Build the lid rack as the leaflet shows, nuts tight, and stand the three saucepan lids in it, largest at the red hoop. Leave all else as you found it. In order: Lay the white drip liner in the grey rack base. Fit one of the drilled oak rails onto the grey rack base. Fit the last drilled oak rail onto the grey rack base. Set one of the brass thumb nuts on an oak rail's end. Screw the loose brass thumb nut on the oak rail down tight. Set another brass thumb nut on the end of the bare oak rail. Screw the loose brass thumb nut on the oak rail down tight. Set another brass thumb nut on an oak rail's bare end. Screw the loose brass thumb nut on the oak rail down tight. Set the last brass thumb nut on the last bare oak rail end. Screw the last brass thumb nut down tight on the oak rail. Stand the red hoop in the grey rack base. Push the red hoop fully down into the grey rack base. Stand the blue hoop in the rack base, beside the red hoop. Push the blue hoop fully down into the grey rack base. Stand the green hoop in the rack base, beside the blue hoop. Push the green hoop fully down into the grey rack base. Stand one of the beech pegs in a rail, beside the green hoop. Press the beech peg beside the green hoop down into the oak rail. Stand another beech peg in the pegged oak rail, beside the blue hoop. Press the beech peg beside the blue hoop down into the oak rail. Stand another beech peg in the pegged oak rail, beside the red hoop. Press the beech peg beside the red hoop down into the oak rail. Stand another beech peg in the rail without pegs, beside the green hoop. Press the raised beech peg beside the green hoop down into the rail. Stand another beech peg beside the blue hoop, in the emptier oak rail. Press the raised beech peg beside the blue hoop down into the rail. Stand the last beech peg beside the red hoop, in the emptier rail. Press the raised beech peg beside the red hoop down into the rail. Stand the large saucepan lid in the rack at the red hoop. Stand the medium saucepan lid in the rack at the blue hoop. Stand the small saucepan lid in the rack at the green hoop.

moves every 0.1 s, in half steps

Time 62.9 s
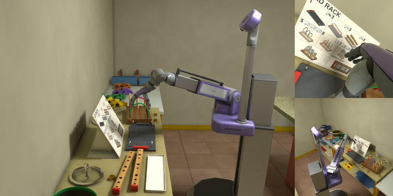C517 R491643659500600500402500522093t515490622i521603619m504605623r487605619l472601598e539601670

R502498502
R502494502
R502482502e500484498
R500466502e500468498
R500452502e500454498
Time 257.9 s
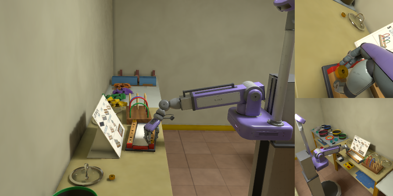C517 R510692642500600501430501428038t515521622i524574623m506574623r491531579l482532570e553637661

R498496502496386500500
R498498502498386498500
R498498500498386498500
R500498500498388498500
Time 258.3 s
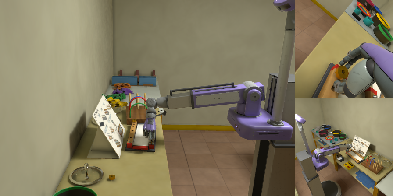C517 R510692642499600501501501400038t515521622i524574623m506574623r491531579l482532570e533637667

R500498502498386498500
R500498500500386498500
R498496500500388496500
R500496500502388496500
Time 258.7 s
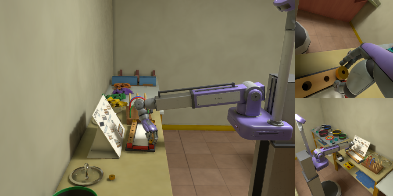C517 R509692642499600500570501429038t515521622i524574623m506574623r491531579l482532570e515638660

R500496500500414496500
R500496500500454498500
R500498500
hold
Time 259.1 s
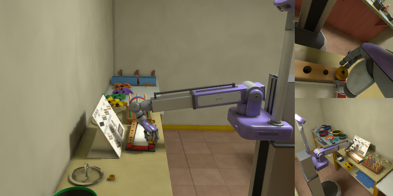C517 R509692642500600500588500453038t515521622i524574623m506574623r491531579l482532570e508638652

hold
R504498502t500502500i500499500m500498500
R506498500t500506500i500495500m500495500
Rt500509500i500492500m500492500
Rt500504500i500493500m500495500
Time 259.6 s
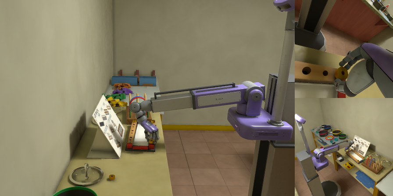C517 R510692641500600500588500453029t515526622i524570623m506569623r491531579l482532570e508638652

Rt500499500m500495500
Rt500502499i500501500m500499500
Rt501507498i500499500m500497499r500499498l500500499
R500498502500508500500t501512497i499496499m500495498r501499496l501499497
R502498502500544500500t501513497i499495499m500494498l502499496
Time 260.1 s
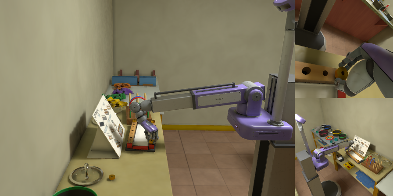C517 R510692641500600500587500451025t515527622i524567623m506568623r491531577l482532568e508638652

R502498502500584500500i499495499m500493498r500499496l502500496
R502498502500608500500r500499496l501500496
R502498500500614500500r500499496l501499496
R502498500500614502500i499494499m499492497r500499496l501499496
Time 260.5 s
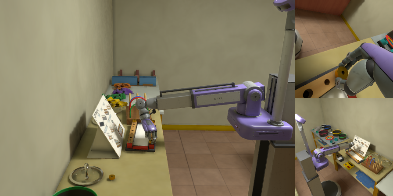C517 R510692641501600501541500409024t515528622i524567623m507568623r492530573l484531563e519638663

R502498500500616502500r500499496l501499496
R502498502498616502500
R500498502498614502500r500499496l500500498
R500498502500614502500
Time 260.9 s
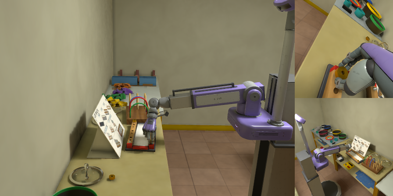C517 R510692641501600500465500406024t515528622i523567623m506567623r492529569l484530559e540637666

R500498502502614502500r500500496l500501499
R500498502502614502500
R500498502500614502500
R500498502500610502500t499511497r500500497l500501500
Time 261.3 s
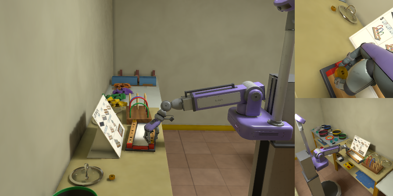C517 R509692641502600500409501458024t516528622i524567623m506567623r492529566l484531557e557637656

R500498502500606502500
R500498502502604502500
R500498504502608502500
R500498504502612502500
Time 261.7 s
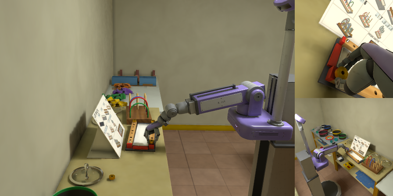C517 R509692641501600499404501529024t515528622i524566623m506567623r492528565l483532557e561637641

R500498506502614500500
R500498506502614500500
R500498506502614500500
R502498504500614500500
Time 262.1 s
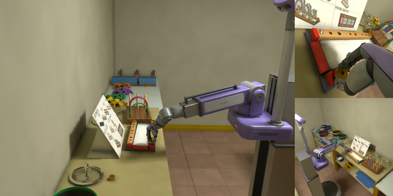C517 R509692641500600500452500588024t515527622i523566623m506566623r492528565l483532557e550637626

R502498504500614500500
R502498504500614498500
R502498504500616498500t499512496i500496499m500495498r500500498
R502498504500614498500
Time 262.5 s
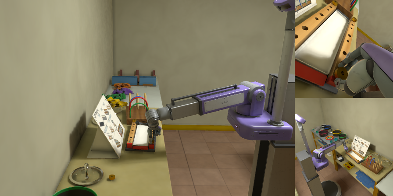C517 R509692641499600500528500596024t515527622i524565623m506566623r492528565l483532557e530638621

R504498504500614498500
R504498502498584498500
R502498502498542498500t502513496m500494498
hold
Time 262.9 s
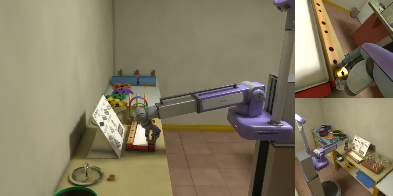C517 R509692641499600501574500567024t513527622i524565623m506567623r492528565l483532556e516638625

hold
R502498504498496500500t502511497
R502500502500486500500t501505499i499499500m500498499r500500499
R502500500500448500500t499500500i500501500m500501500r500500501l500500501
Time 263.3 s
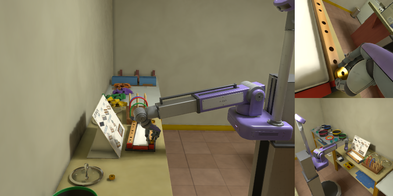C517 R509692641500600500573500568024t514527622i524565623m506567623r492528565l483532557e516638625

R502500500500408500500t499499500r499500500l500500499
R502498500500384500500t499499500i500501500m500501500r500500499l500500499
R502498500500380500500t499499500i500501500m500501500r500500499l501500500
R504498500500378500500t499499500i500502500m500502500l500500501
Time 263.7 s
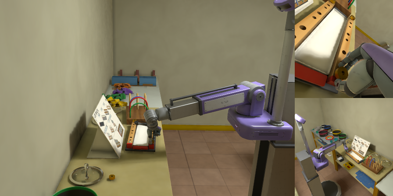C517 R509693641501600500513500599028t514525622i524567623m506569623r492528565l483532556e533638620

R504498500500378502500t500495500i500505500m500505500r500500502l500500502
R504496502498378502500t501496500i500506500r500501505l500500508
R504496502498378502500r500501505l500499508
R502498502498380502500r500501504l499500506
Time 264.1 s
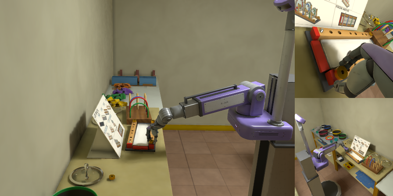C517 R510693641502600500436501576037t514521622i524573623m506573623r492529570l483531562e553637629

R502498502498380502500m500501500r499502505l500500506
R502498504498386502500r499502505l500500505
R502496504498394504500l500500505
R500496504498398504500r500501503l500501502
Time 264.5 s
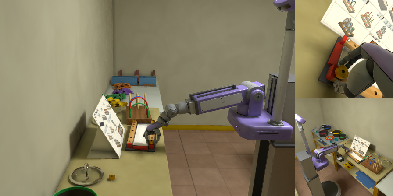C517 R510693641502600501402502518038t515521622i524574623m506574623r492531575l482531567e562637645

R500496504498400502500r500500502l500501502
R498496504496398502500l500501502
R498498502496390500500l500501502
R498496502496382500500
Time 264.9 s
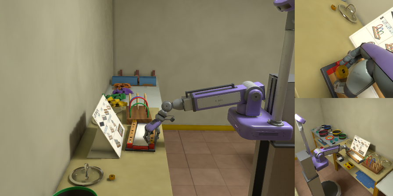C517 R510693642501600501418502442038t515521622i524574623m506574623r491531578l482532570e555637659

R498496502496378500500
R498496502496378500500
R498498502498378500500
R498498502498380500500
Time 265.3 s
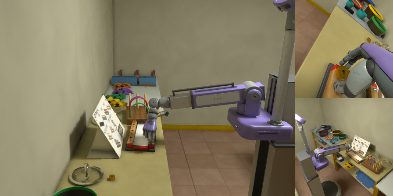C517 R510693642500600501487501401038t515521622i524574623m506574623r491531578l482532570e535638667

R498498502498380498500
R498498500500378498500
R498498500500378498500
R498496498500392498500
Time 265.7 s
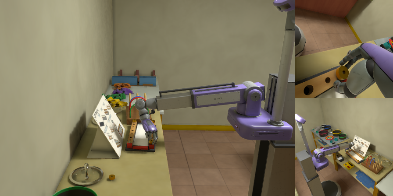C517 R509693642499600500564501423038t515521622i524574623m506574623r491531578l482532570e514638660

R498496500500434498500
R500496500500474498500
hold
R502498500
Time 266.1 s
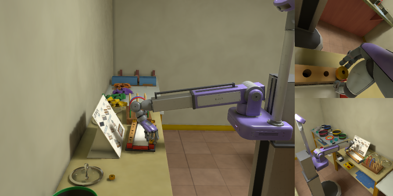C517 R509692642500600500583500445038t515521622i524574623m506574623r491531578l482532570e509638654

hold
hold
R504498500t500503500i500499500m500498500
Rt500506500i500495500m500495500
R504498500i500492500m500491500
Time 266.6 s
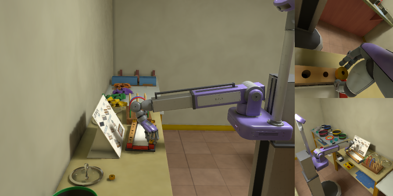C517 R510692641500600500583500445034t515523622i524572623m506572623r491531578l482532570e509638654

Rt500505500i500493500m500496500
Rt500505500m500495500
Rt500502499i499501500m500499500
Rt501506498i499499500m500497499r500500498l501500499
R502498502500506500500t501510497i499496499m500495498r500499496l501499496
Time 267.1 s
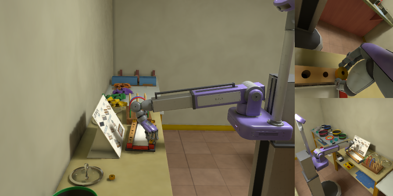C517 R510692641500600500583500444025t515527622i523566623m506567623r491531578l482532570e509638654

R502498502500542500500t501512497m500494498l502499496
R502498500500582500500t501513497i500495499m500493498r500499496l502499496
R502498500500608500500r500499496l502500496
R502498500500614500500i499495499r500499496l501499496
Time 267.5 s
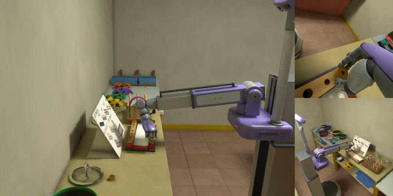C517 R510693641501600501541500409023t515528622i524565623m507567623r492530573l484531564e517638662

R502498502500614502500r500499496l501499496
R502498502500614502500r500499496l500499496
R500500502500614502500
R500500500500614502500m499492497r500499496
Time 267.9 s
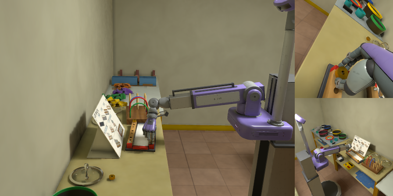C517 R510693641501600500465501406023t515528622i524566623m507567623r492529569l483530559e537638667

R500498502500612502500t501511496r500499496l501501498
R500498502500604502500
R500498502500570504500r500500496l500501499
R500498502500530504500
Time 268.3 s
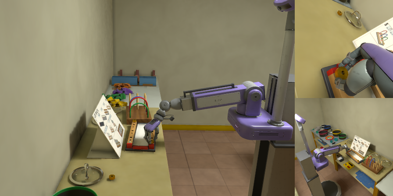C517 R510693641501600500420500440023t515528622i524566623m506567623r492528566l484531557e554637660

hold
hold
R500500504500540500500t501515495i499493498m500491497r500501498
R500500504500582498500t502526490i498487497m499486495r500501499l501500502
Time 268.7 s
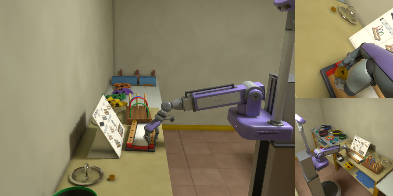C517 R509693641500600500414500449023t516528622i524566623m506566623r492528565l483531557e556637658

R500500502502604500500t503535484i497482495m499481492
R500500502502604500500m499480491r499500499l501500501
R500500504500606500500i498482494
R500500506500610500500r500500498
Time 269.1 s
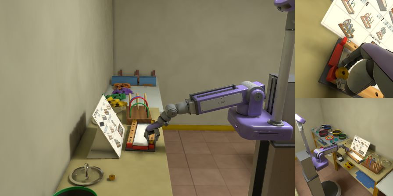C517 R509693641501600499404501526021t511529622i525563622m506567623r492529565l483531557e561637643

R501498508502594502500t508534483i497484495m499479491
R503498508502556502500
R503498508502522500500t514535483
hold
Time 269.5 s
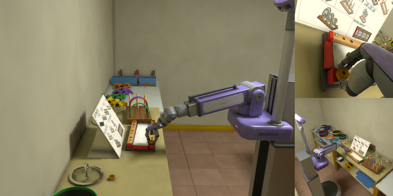C517 R509693640499600500418499557020t507530621i525562622m506567623r492529565l483531557e559638634

Rt516532485i496487496m499480491
R503498508500500498500t513526490i497490497m499484493l501500500
R503498508500488498500t505510497i499496499m500494498r500500499l501500500
R503498508500474498500t499500500i500500499m501500500r500500501l500500501
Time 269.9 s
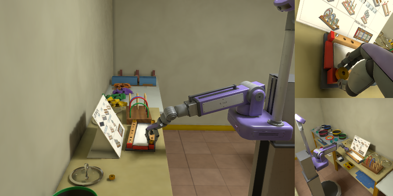C517 R509693641499600500414500552022t508528621i526563622m506567623r493529565l483531557e559637635

R503498508500466498500t499500500i500501500m501501500r500500501l500500501
R502498506500466500500t498500499m500501500r499500500
R502500504500476500500t499501499i499500500m500502500r500500499
Rt499499499i499501500m500503500
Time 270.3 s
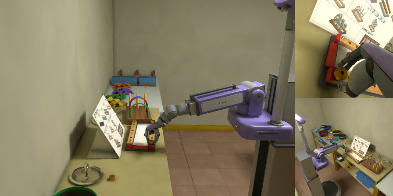C517 R509693641500600500406500534026t507526621i526566622m506569623r492529566l483531557e561637639

Rt502495499i499507500m500506500r500500503l500500502
Rt505493500i499511500m500507500r499501507l500500506
Rt506495501i499511501m500504500r499501506l500500505
Rt505499501i499504500m500501500l499501508
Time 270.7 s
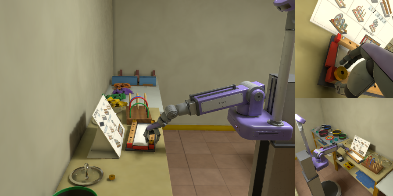C517 R509693641500600500406500534041t512519621i524577623m506575623r492530572l483531562e561637640

Ri499499500r500501503
Rr500501503
R502500500t501501500i500498500r500501503
Rr499501503l500501502
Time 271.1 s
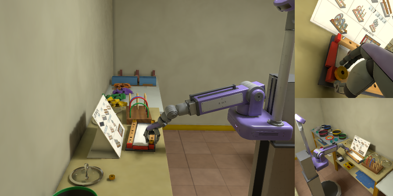C517 R509693641500600500406500534039t514521622i524574623m506575623r492531575l482532567e561637640

Rl500501502
Rr500500502l500501502
R500498502r500500501
Rt500502500i500498500m500496500l501500502
Rt500506500i500494500m500493500
Rt500509500i500491500m500490500
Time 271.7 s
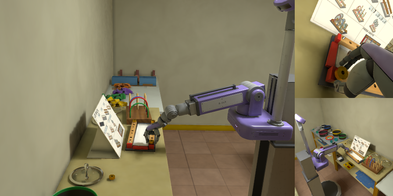C517 R509693641500600500406500534033t515523622i524572623m506571623r491531578l482532570e561637640

Rt500510500i500490500m500494500
Rt500499500i500496500
Rt501506498i499497499m500495498
Rt503523491i498489497m499487494r500499496l501500498
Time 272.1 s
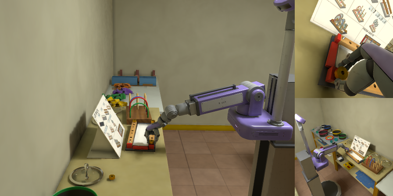C517 R509693641500600500406500534026t515526622i524566623m507567624r491531578l482532570e561637640

Rt505538482i497481494m499480491l501499496
Rt506541478i497478493m499478489r500499496l502499496
Rt506541478i497478493m499477489r500499496l502499496
R500498500500518500500r500499496l502500496
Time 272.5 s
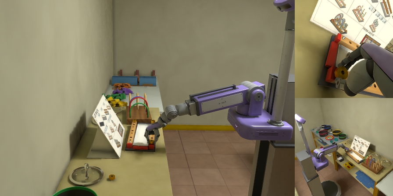C517 R509693641500600500406500534022t515528622i525564623m509566623r491530575l483531565e561637640

R502498500500554500500r500499496l501499496
R502498500500584500500t505538480i495481494m496478490r500499496l501499496
R500498502500600500500t507535483i495483495m497479491r500499496l500499496
R500498504500586500500t511530486i495485495m498482492r500499496
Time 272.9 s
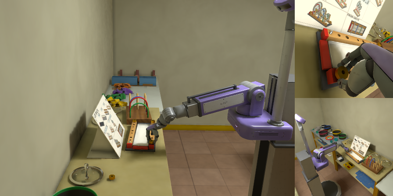C517 R509693641500600500426500568019t509530621i526564623m505565623r492529571l484530561e555638630

R500496502502548500500t515526489i496487496m501485494r500499496
R502496502t518523491i496491497m499487495r500500496l500501499
R502496502500504498500t520521493i497492498m499488496r500500496l500501499
Rt520520493i497492498m499487495
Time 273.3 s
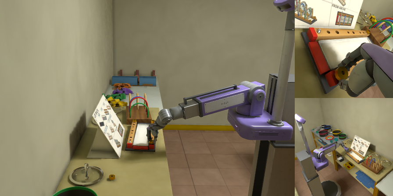C517 R509693641499600501449499586019t505530620i524563622m507565623r492528567l483530558e551638626

Rt519519493m499488495r500500497
R500498500t514516495i498493498m499491496
Rt505506499i499497499m500497499r500500499
Rt499500500i500499500m500501500r500500501
Rt499500500i501500500
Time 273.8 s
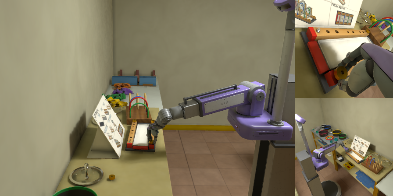C517 R509693642500600500450500586022t506528621i524565623m506566623r492528566l483531557e551638626

Rt500499500i500501500m500501500
Rm500501500
Rt501497500i499502500m500503500
Rt504493500i500506500m500506500r500501503l500500502
